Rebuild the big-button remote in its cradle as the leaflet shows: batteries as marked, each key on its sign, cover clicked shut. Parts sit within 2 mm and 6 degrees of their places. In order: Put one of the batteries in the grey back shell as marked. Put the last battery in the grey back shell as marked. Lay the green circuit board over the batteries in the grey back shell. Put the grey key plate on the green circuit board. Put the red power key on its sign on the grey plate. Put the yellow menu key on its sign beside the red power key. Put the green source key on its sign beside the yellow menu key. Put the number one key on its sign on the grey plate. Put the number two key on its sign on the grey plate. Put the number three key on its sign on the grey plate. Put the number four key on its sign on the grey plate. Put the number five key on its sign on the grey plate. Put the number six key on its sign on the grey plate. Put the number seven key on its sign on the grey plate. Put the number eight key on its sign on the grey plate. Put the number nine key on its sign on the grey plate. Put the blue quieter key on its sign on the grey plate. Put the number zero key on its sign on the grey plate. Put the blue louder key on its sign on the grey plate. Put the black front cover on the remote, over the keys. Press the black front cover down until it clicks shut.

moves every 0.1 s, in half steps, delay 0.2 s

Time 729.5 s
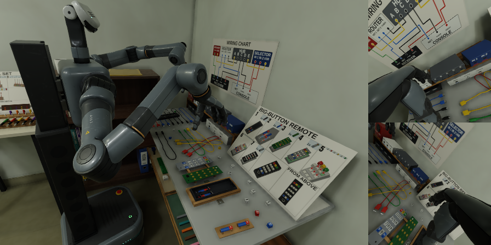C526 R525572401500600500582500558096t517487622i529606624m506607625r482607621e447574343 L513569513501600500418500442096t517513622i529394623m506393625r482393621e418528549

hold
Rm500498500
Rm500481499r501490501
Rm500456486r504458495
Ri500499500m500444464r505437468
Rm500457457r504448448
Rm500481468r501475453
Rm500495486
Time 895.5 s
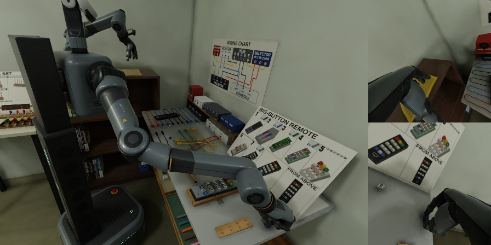C526 R578630342508600503600492502002t516533623i524558625m506544573r487540564e464574362 L414534558501600500484500401096t517513622i529394623m506393625r482393621e326507557

R426474545500500503500e413506462
R412492553500498503500
R410500557500498503500
R411502559
R411502559501498504500
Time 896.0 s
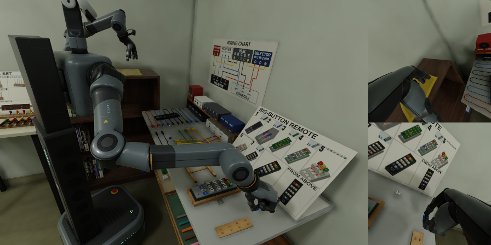C526 R561621352507600502600493503002t516533623i524558625m506544573r487540564e443576354 L413534558501600500484500401096t517513622i529394623m506393625r482393621e326508557

R410502557
R410504557
R411504556501498504500
R419502552e430524528
R434506543e441530535
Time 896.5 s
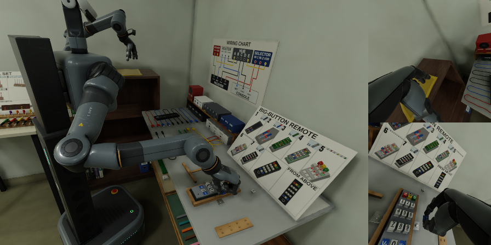C526 R537621367505600501600495504002t516533623i524558625m506544573r487540564e419578355 L413534558501600500484500401096t517513622i529394623m506393625r482393621e326508557

R454514532
R475522517
R492524506
R500514500
R500506500
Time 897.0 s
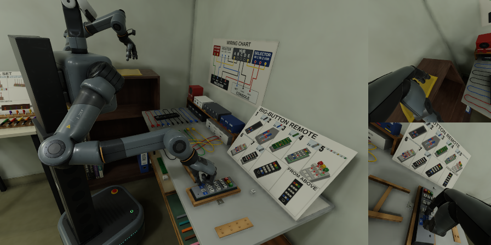C526 R523624375504600501600496504002t516533623i524558625m506544573r487540564e409583361 L413534558501600500484500401096t517513622i529394623m506393625r482393621e326508557

hold
hold
R500500500500502500500
hold
R500502500500502500500
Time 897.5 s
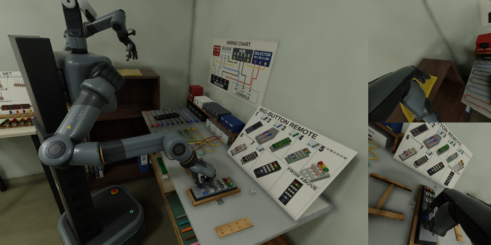C526 R523625375504600501600496504002t516533623i524558625m506544573r487540564e409583362 L413534558501600500484500401096t517513622i529394623m506393625r482393621e326508557

R497504500t501502500i500498500m500500499
Rt500501500i500499500
R500500500t500499500i500501500m500500501
Rt500498500m500500501
Rt500498500i500502500
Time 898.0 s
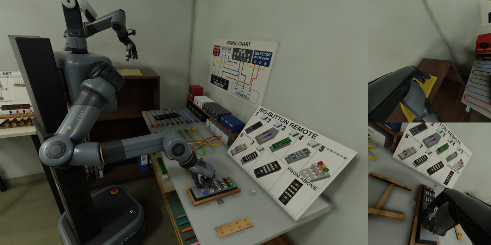C526 R523626375504600501600496503002t516532624i524558625m506544572r487540564e409584362 L413534558501600500484500401096t517513622i529394623m506393625r482393621e326508557

Rt500498500
hold
hold
hold
R497498500t500501500
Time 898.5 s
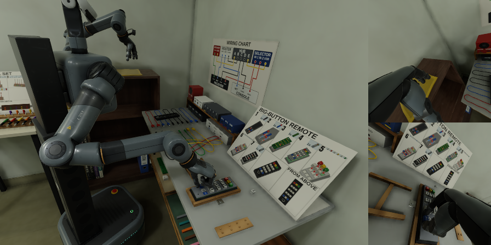C526 R523626375504600501600496503006t516530624i525560625m506544573r487540564e409584362 L413534558501600500484500401096t517513622i529394623m506393625r482393621e326508557

R496498498
Ri500501500r500500501
Rm500500501
hold
Rm500500501r500500501
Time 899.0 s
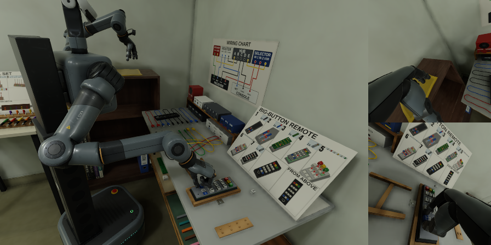C526 R523625375504600501600496503005t516531624i525561625m506544573r487540565e409584362 L413534558501600500484500401096t517513622i529394623m506393625r482393621e326508557

R500498500t501500500m500500501r500500501
R500494500r500500501
R500488500r500500501
R500480500
R506474501i500501500
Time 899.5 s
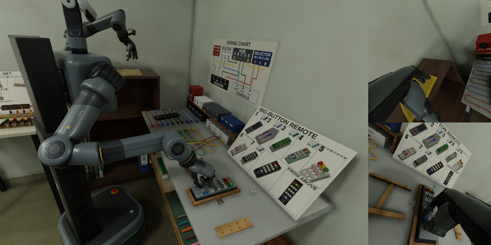C526 R523624375504600501600496503006t517531624i525561625m506544575r487540566e409583362 L413534558501600500484500401096t517513622i529394623m506393625r482393621e326508557

R534482501
R565494501500498500500t500499500i500502500
R591502501500496497500
R602502500500496497500t500498500i500502500
R607500501500496497500
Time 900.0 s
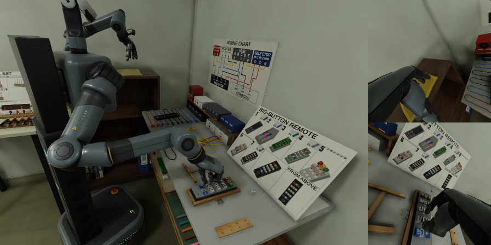C526 R536621375504600501600496504007t517530624i525563625m506544575r487540567e422584359 L413534558501600500484500401096t517513622i529394623m506393625r482393621e326508557

R604498501
R604498501500496497500
R604500501501496494500
R597510502
R581522502500498497500
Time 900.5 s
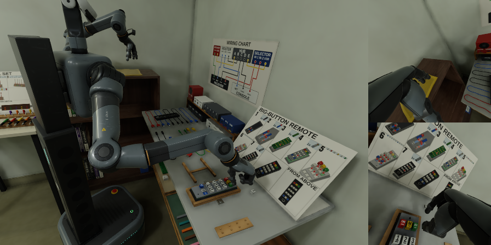C526 R565621376506600503599494508009t517529624i525564625m506544575r487540567e450584362 L413534558501600500484500401096t517513622i529394623m506393625r482393621e326508557

R550534501
R518542501
R502530499
hold
hold
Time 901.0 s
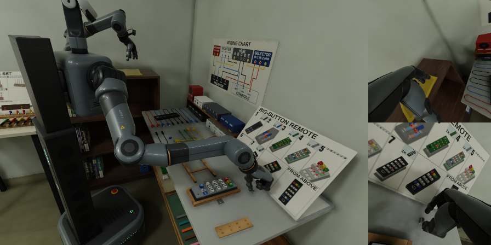C526 R576629376506600503599493509009t517529624i525564625m506544575r487540567e460584367 L414534558501600500484500401096t517513622i529394623m506393625r482393621e326508557

hold
R501516502499498498500t500502500i500498500
R501528502499494498500t500504500i500496500
R500520503t500506500i499494500
Rt500505500i499493500
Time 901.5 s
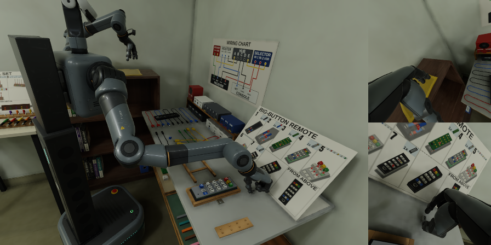C526 R576632376507600503599492511007t517530624i525563625m506544575r487540567e460585368 L414534558501600500484500401096t517513622i529394623m506393625r482393621e326508557

Rt500505500i499493500
Rt500502500i499496499
Rt501502499i500497498m500500499r500500499
Rm500500498r500500498
hold
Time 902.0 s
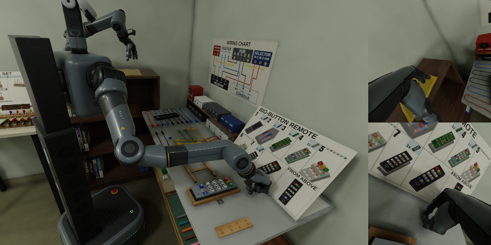C526 R576633377508600503599492511002t516533624i524558626m506544575r487540566e460585368 L413534558501600500484500401096t517513622i529394623m506393625r482393621e326508557

hold
hold
hold
R500494500
R499484498
R495456497
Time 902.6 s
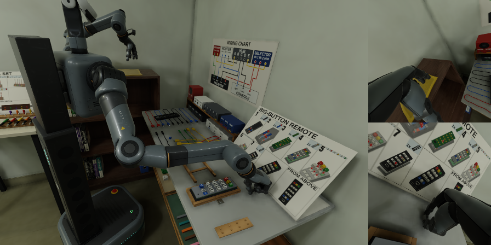C526 R576633377507600503599492511002t517533624i524558625m506544573r487540565e460585368 L413534558501600500484500401096t517513622i529394623m506393625r482393621e326508557

R482436497500502500500
R449448495500504503500
R415474494
R400492491500504503500
R396498489500504503500
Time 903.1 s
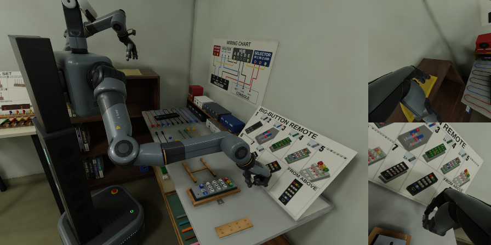C526 R569621376507600502599493510002t517533624i524558625m506544573r487540565e450583362 L414534558501600500484500401096t517513622i529394623m506393625r482393621e326508557

R396502492500504503500
R396502492499504506500e402492487
R398502492499504506500
R406504491
R423508493
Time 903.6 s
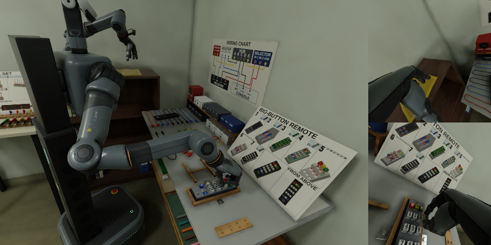C526 R540620373505600501600495506002t517533624i524558625m506544573r487540565e423583358 L414534558501600500484500401096t517513622i529394623m506393625r482393621e326508557

R445514496
R470520498
R492524499
R500516500
hold
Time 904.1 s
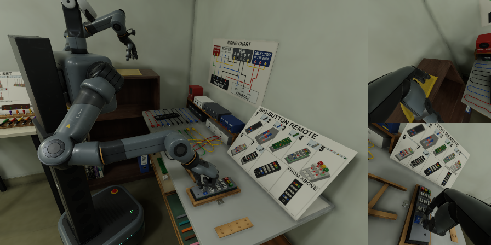C526 R525624371504600500600496505002t517533624i524558625m506544573r487540565e410582360 L413534558501600500484500401096t517513622i529394623m506393625r482393621e326508557

hold
hold
hold
R502502499
R502502499500498500500
R500504500t500502500i500498500m500500499
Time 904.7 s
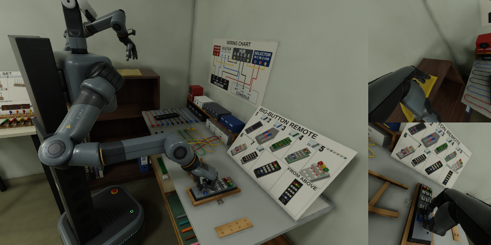C526 R525625371504600501600496505002t517533624i524558625m506544573r487540565e410582360 L413534558501600500484500401096t517513622i529394623m506393625r482393621e326508557

Rt500501500i500499500m500500499
Rt500499500i500501500m500500501
Rt500498500m500500501
Rt500497500i500502500
hold
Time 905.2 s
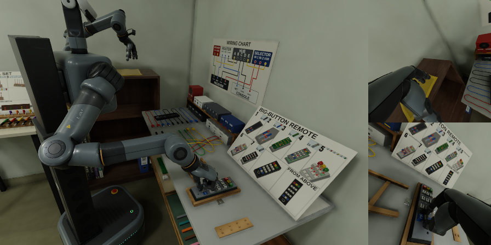C526 R525626371504600501600496506003t517533624i525559625m506544573r487540565e410582360 L413534558501600500484500401096t517513622i529394623m506393625r482393621e326508557

hold
Rt500498500
Rt500498500i500501500
R499500498t500498500
R496498498
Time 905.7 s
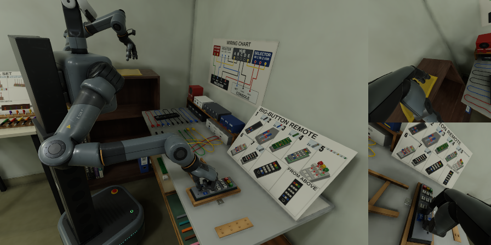C526 R525626371504600501600496506005t517531624i525560625m506544573r487540565e410582360 L413534558501600500484500401096t517513622i529394623m506393625r482393621e326508557

Rt500498500
Rt500501500r500500501
Rm500500501
Rr500500502
Rt500501500m500500502
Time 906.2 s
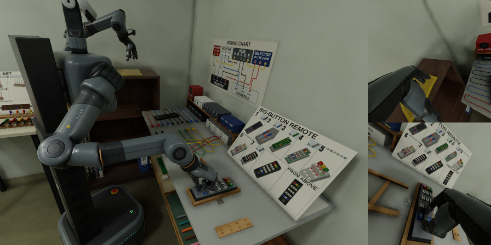C526 R524625371504600501600496506006t517530624i525561625m506544574r487540566e410582360 L414534558501600500484500401096t517513622i529394623m506393625r482393621e326508557

Rm500500501
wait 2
R500494500
R500488500
R500480500e504506505
R501474504e506518513
R506480533e514524517
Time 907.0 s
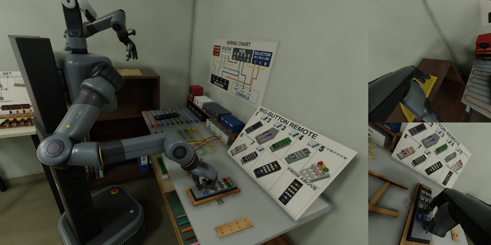C526 R524623371504600501600496506006t517531623i525561625m506544575r487540567e410582360 L414534558501600500484500401096t517513622i529394623m506393625r482393621e326508557

R510490564i500501499
R512498585
R512500598i500501500
R510500602500494500500
R510500602500488500500
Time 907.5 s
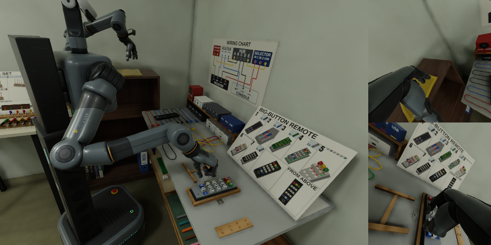C526 R527620389504600501600496506006t517531624i525562625m506544575r487540567e416590366 L414534558501600500484500401096t517513622i529394623m506393625r482393621e326508557

R508500602502482499500
R502502601502476499500
R496504601502474499500
R488504600502476499500t500499500i500501500
R477504598502476499500
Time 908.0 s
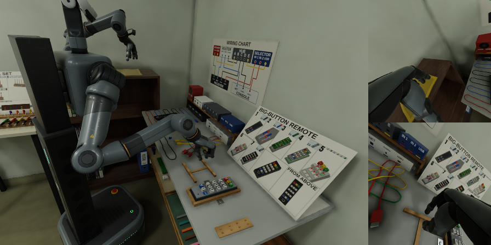C526 R528621417504600502597496524006t517531624i525562625m506544575r487540567e426595370 L414534558501600500484500401096t517513622i529394623m506393625r482393621e326508557

R470506596502474499500
R466506594502474499500
R462506593502476499500
R459506592502476499500
R455506590503476500500
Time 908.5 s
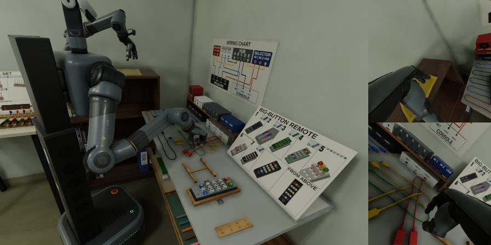C526 R520623444505600503589494546008t517530624i525563625m506544575r487540567e432599374 L413534558501600500484500401096t517513622i529394623m506393625r482393621e326508557

R445506585503474500500
R435506576503474500500t500499500i500501500
R422506560502476499500e491498495
R414506549503476500500
R418508538503484500500
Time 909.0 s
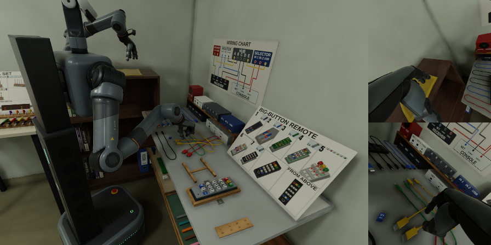C526 R504624466505600506576493565008t516529624i525564625m506544575r487540567e433601377 L414534558501600500484500401096t517513622i529394623m506393625r482393621e326508557

R430508531503492500500
R451514519
R473516511
R488512504
hold
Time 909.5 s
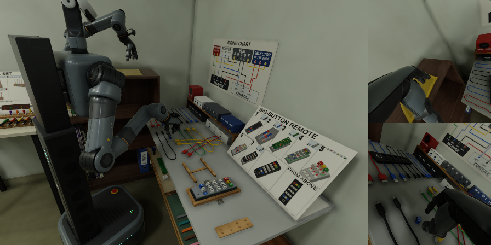C526 R488628474504600507570492571009t516529624i525564625m506544575r487540567e426600376 L413534558501600500484500401096t517513622i529394623m506393625r482393621e326508557

hold
hold
R501520504498512501500t501502499i500497499
R501536507498522501500m500500499r500500499
R499526506t500504500i499495500m500500501r500500501
R498508501499504498500r500500501
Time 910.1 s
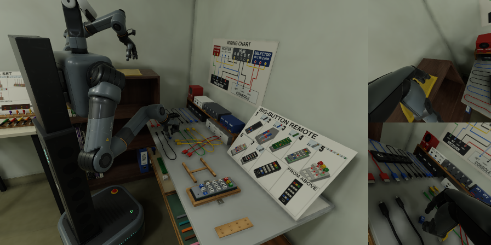C526 R487631474504600506574493566007t517530623i525563625m506544575r487540567e423602380 L414534558501600500484500401096t517513622i529394623m506393625r482393621e326508557

Ri500497501m500500501r500500501
R500502500t500503500i500495500
Rt500502500i500499499
Rt500501500i500497499m500500499r500500499
Ri500498499m500500498r500500498
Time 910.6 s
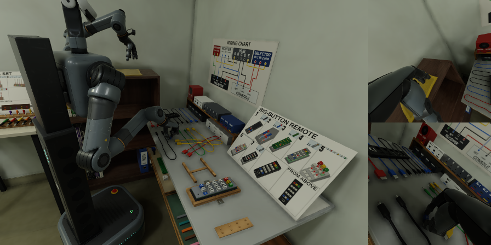C526 R487633475505600506577493563002t517532624i524558626m506544575r487540567e422602380 L413534558501600500484500401096t517513622i529394623m506393625r482393621e326508557

Rt501502499m500500497r500500497
hold
hold
R502496499
R503486497
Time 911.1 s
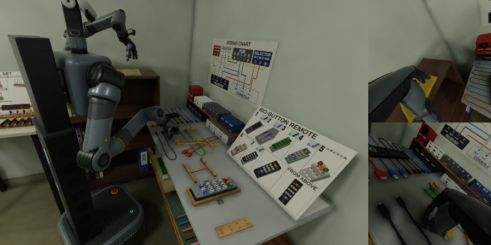C526 R487633475505600506577493563002t517532623i524558625m506544572r487540564e422602380 L413534558501600500484500401096t517513622i529394623m506393625r482393621e326508557

R515466490
R534454478500502500500
R560462467500508500500
R581478458500516500500
R588488447498520501500
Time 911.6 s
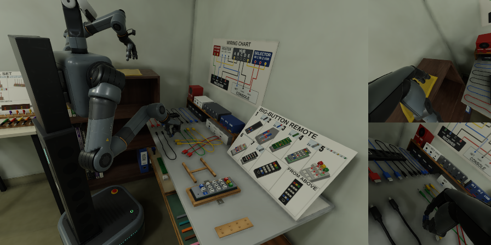C526 R493626471505600506578493562002t517532623i524558625m506544572r487540564e427603380 L413534558501600500484500401096t517513622i529394623m506393625r482393621e326508557

R583492441498522501500
R572492429500522500500
R559492417499522498500
R548492410497522500500
R543492406498522501500
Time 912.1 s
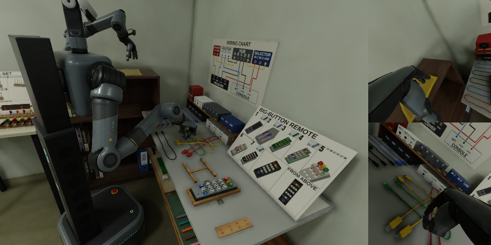C526 R514623454504600505588494546002t517532623i524558625m506544572r487540564e430602379 L414534558501600500484500401096t517513622i529394623m506393625r482393621e326508557

R539494405498522501500
R537494403497522500500
R535494403497522500500
R529494402500522500500
R521496401500522500500
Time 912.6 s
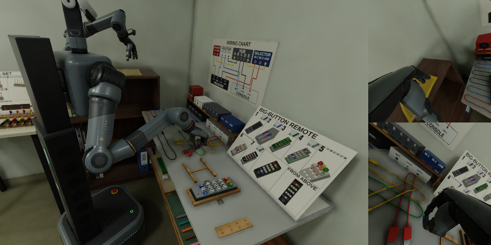C526 R525621428504600502596495527002t517532623i524558625m506544572r487540564e427599374 L414534558501600500484500401096t517513622i529394623m506393625r482393621e326508557

R511498399498522501500
R502498398498518501500
R497500397497514500500e467476475
R494500397497510500500
R494500397
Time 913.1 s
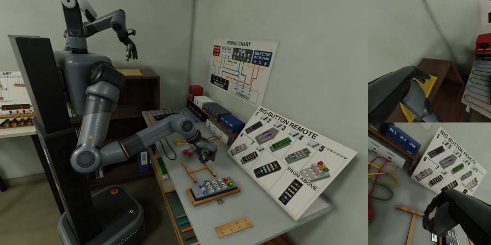C526 R529620400504600501600496509002t517532623i524558625m506544572r487540564e419594369 L414534558501600500484500401096t517513622i529394623m506393625r482393621e326508557

R495502401
R496504406
R497510426
R497518448
R497520474
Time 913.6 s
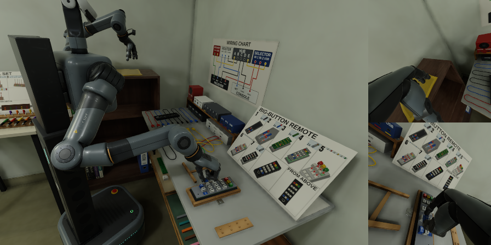C526 R527620373504600500600496506002t517532623i524558625m506544572r487540564e413587363 L414534558501600500484500401096t517513622i529394623m506393625r482393621e326508557

R499518493
R500512500
hold
hold
hold
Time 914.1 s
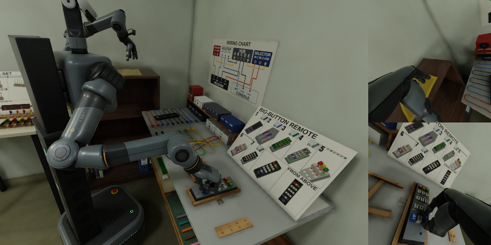C526 R527624368504600500600496506002t517532623i524558625m506544572r487540564e412587364 L414534558501600500484500401096t517513622i529394623m506393625r482393621e326508557

R498502501501498502500
R497504500501496502500
hold
R499500498
hold
hold
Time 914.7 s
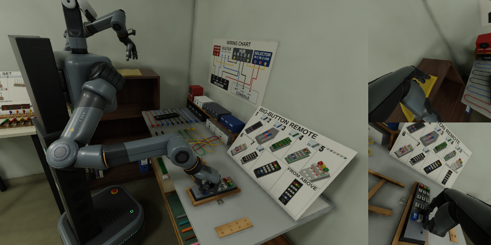C526 R526625368503600501600496507002t517532623i524558625m506544572r487540564e412587363 L413534558501600500484500401096t517513622i529394623m506393625r482393621e326508557

R500502500
R500502500500502500500
R500502500
R500504500t500501500
Ri500499500
Rt500499500i500501500
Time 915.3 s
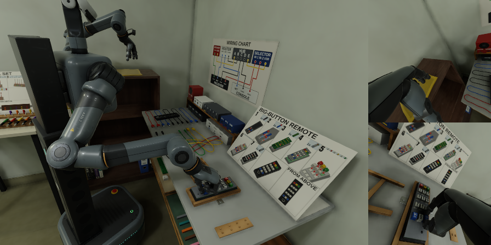C526 R526626368504600501600496506002t517532623i524558625m506544572r487540564e412587364 L413534558501600500484500401096t517513622i529394623m506393625r482393621e326508557

Ri500502500
Rt500498500
hold
hold
R497498500i500501500
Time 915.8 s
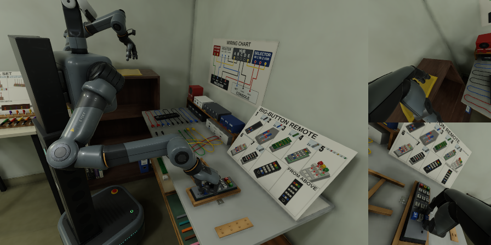C526 R526626368504600501600496506004t517531623i525560625m506544572r487540564e412587364 L413534558501600500484500401096t517513622i529394623m506393625r482393621e326508557

R496498498
Ri500502500m500500501r500500501
Rt500501500
Rm500500502
Rr500500501
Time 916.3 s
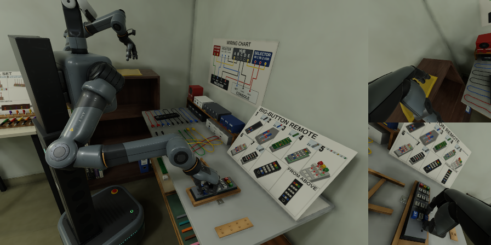C526 R526625367504600501600496506006t517530623i525561625m506544573r487540565e412587364 L413534558501600500484500401096t517513622i529394623m506393625r482393621e326508557

R500498500r500500501
R500494500r500500501
R500488500r500500501
R500480500
R500472503500498500500
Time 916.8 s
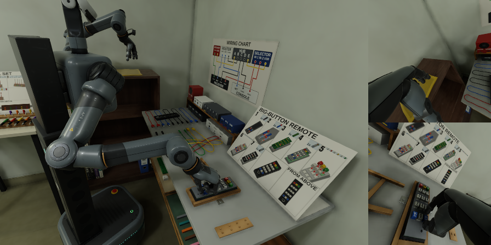C526 R526624367504600501600496506005t517531623i525562625m506544574r487540566e412587363 L414534558501600500484500401096t517513622i529394623m506393625r482393621e326508557

R497462513500486500500
R493456523500472500500
R489468540498468501500
R486488550500470500500e502498499
R491498533500482500500e502510509
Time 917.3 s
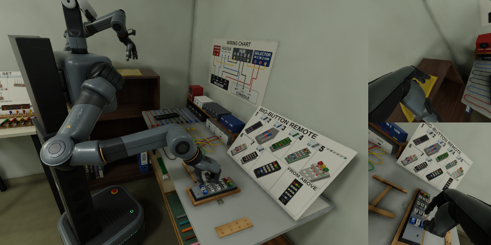C526 R525615373504600501597496523005t517531623i525562625m506544574r487540567e412581359 L413534558501600500484500401096t517513622i529394623m506393625r482393621e326508557

hold
hold
R500500500
hold
Rt500495502i501506502m500500505
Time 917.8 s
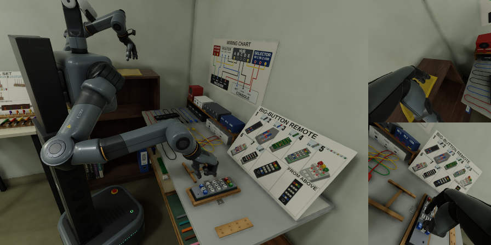C526 R523615377503600501595496531005t517531623i525562625m506544574r487540567e412583360 L413534558501600500484500401096t517513622i529394623m506393625r482393621e326508557

Rt500482503i502521503m500505523
Rt500467501i503532501m500529543
Rt500463497i503533497m500552543
Rt500472495i503525495m500553526
Rt500485496m500538507
Rm500518500
